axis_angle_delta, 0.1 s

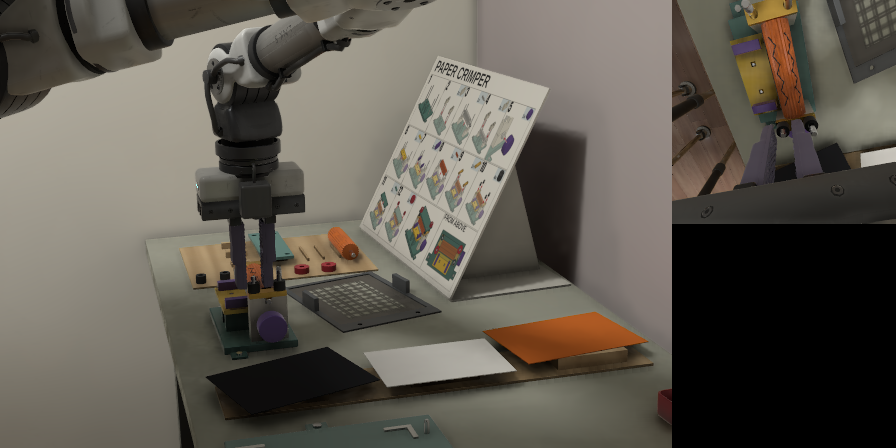R 466 217 807, -1 1 -100, 99 11 0, 18. Base. Camera 429 -958 1191, 11 96 -27, 99 -12 -3

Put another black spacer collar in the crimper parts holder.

position: 0.0 0.0 -0.4; rotation: -0.48 -0.81 -0.35 0.1
base: 0.0 0.0 0.0
